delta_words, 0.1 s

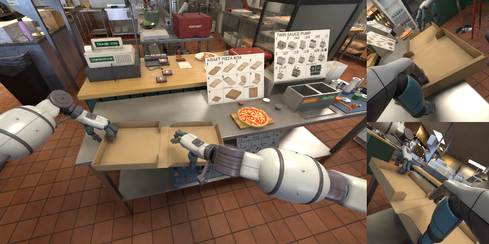R 0 554 405, -26 91 32, -56 -41 72, 119, tips 21 -14 152, 30 130 154, 6 130 154. L -401 587 516, 0 100 1, -99 0 -14, 37, tips 21 -29 154, 30 -87 155, 6 -87 155. Base. Head -11 42. Camera 612, 0 67 74, 100 0 0

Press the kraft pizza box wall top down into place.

R right 3 down 1 away 15t500500500i500500500m500500501 L down 1 open 1t500500500i500500500m500500500 B500500500
